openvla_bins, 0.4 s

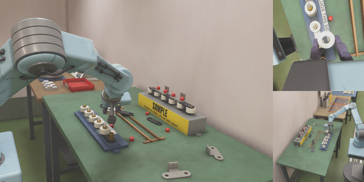R -116 76 950, -28 60 75, 91 -8 41, 38. Base. Camera 454, 5 -96 -28

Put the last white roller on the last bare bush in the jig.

134 153 79 128 116 125 0 128 128 128
